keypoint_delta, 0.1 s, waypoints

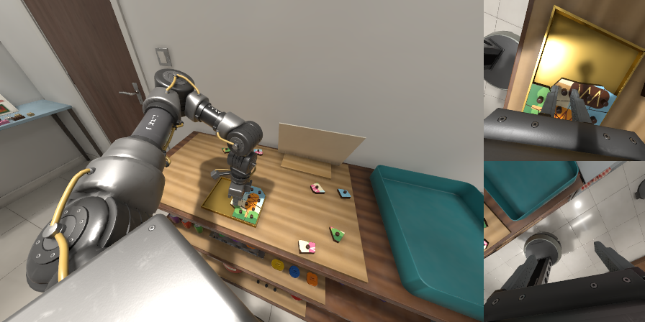R 565 247 -82, 0 100 0, 76 0 -65, 110. L -21 520 393, -11 99 2, 22 0 98, 24. Base. Head 41 39. Camera 568, 0 64 77, 100 0 0

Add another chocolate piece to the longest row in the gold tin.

R500500501 L518476505521502495522502495 B500500500 E497500
